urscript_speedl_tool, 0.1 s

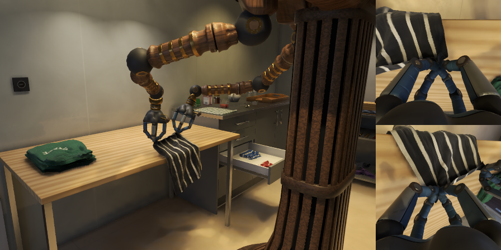R -63 414 1663, -40 87 -27, -91 -41 4, 1, tips 0 -11 175, 10 2 174, -1 10 174, -10 -3 173. L -197 425 1500, -8 99 8, 1 8 -100, 5, tips 0 14 174, 9 -1 172, -1 -11 172, -4 2 168. Base. Camera 1319, 0 22 98, 100 0 0

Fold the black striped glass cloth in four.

speedl(in_tool([-0.008, 0.003, 0.008, 0.00, 0.00, 0.00]), a=5) # right
rq_move(255) # right
set_thumb([0.000, 0.000, 0.000]) # right
set_index([0.000, 0.000, 0.000]) # right
set_middle([0.000, 0.000, 0.000]) # right
set_ring([0.000, 0.000, 0.000]) # right
speedl(in_tool([-0.006, -0.006, 0.008, 0.00, 0.00, 0.00]), a=5) # left
rq_move(255) # left
set_thumb([0.000, 0.000, 0.000]) # left
set_index([0.000, 0.000, 0.000]) # left
set_middle([0.000, 0.000, 0.000]) # left
set_ring([0.000, 0.000, 0.000]) # left
set_base([0.107, 0.000, 0.00])
